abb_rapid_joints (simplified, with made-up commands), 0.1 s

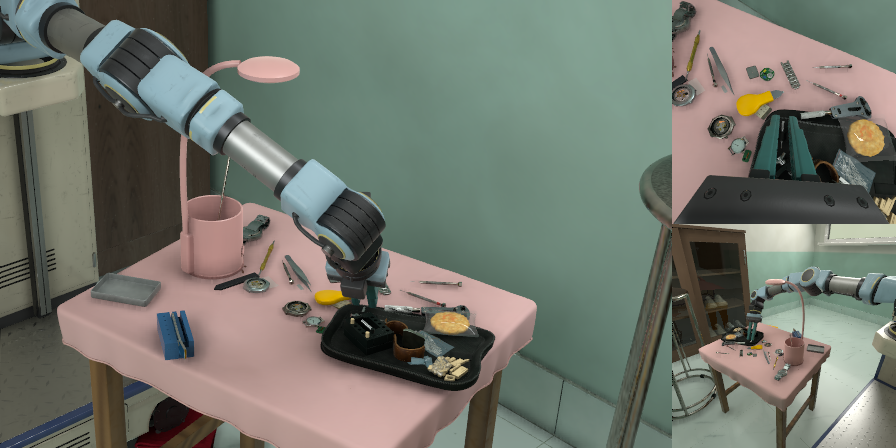R joints 97 86 38 37 -6 80 62, 329 -782 35, 51 34 -79, 55 -83 -1, 13. Torso joints 443. Camera -632 -1683 825, 63 63 -45, 72 -69 4
MoveAbsJ [97.1,85.9,37.9,36.8,-6.0,80.5,62.3], v10, fine, tool0;
g_MoveTo 12.8;
Set_torso [442.7];

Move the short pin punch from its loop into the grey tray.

MoveAbsJ [97.2,84.2,36.8,40.5,-7.1,77.1,63.1], v150, fine, tool0;
